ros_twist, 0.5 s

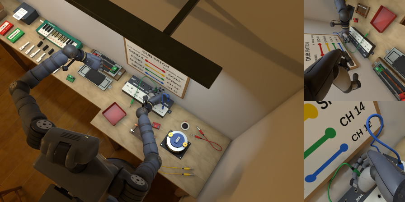R 679 4 110, 74 56 -37, 58 -81 -8, 1, tips 15 35 106, 19 57 107, 7 45 62, -10 44 56, -22 42 51. L 571 334 282, 57 12 -81, 10 97 22, 13, tips 17 -27 107, 17 -67 107, 6 -44 74, -10 -40 66, -21 -39 59. Base. Camera 53 -301 1647, 32 17 -93, 51 -86 2

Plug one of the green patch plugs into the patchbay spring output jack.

right_twist: {linear: {x: 0.000, y: 0.000, z: 0.000}, angular: {x: 0.00, y: 0.00, z: 0.00}}
right_gripper: {position: 0.000}
right_thumb: {thumb_x: 0.000, thumb_y: 0.000, thumb_z: 0.000}
right_index: {index_x: 0.000, index_y: 0.000, index_z: 0.000}
right_middle: {middle_x: 0.000, middle_y: 0.000, middle_z: 0.000}
right_ring: {ring_x: 0.000, ring_y: 0.000, ring_z: 0.000}
right_little: {little_x: 0.000, little_y: 0.000, little_z: 0.000}
left_twist: {linear: {x: 0.000, y: 0.000, z: -0.071}, angular: {x: 0.00, y: 0.00, z: 0.00}}
left_gripper: {position: 0.013}
left_thumb: {thumb_x: 0.000, thumb_y: 0.000, thumb_z: 0.000}
left_index: {index_x: 0.000, index_y: 0.000, index_z: 0.000}
left_middle: {middle_x: 0.000, middle_y: 0.000, middle_z: 0.000}
left_ring: {ring_x: 0.000, ring_y: 0.000, ring_z: 0.000}
left_little: {little_x: 0.000, little_y: 0.000, little_z: 0.000}
cmd_vel: {linear: {x: 0.000, y: 0.000}, angular: {z: 0.000}}
